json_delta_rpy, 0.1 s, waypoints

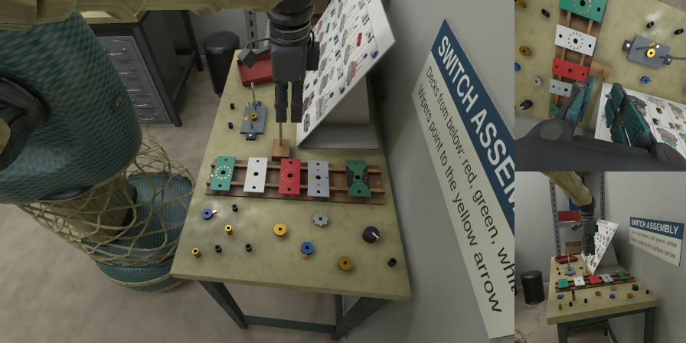R 643 -108 141, 0 1 -100, 4 100 1, 30. Camera 642 -550 521, -11 59 -80, 99 7 -8

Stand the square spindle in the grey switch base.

{"arm": {"position": {"x": -0.7, "y": 2.1, "z": -44.1}, "rotation": {"roll": 0.0, "pitch": 0.0, "yaw": 0.1}}}
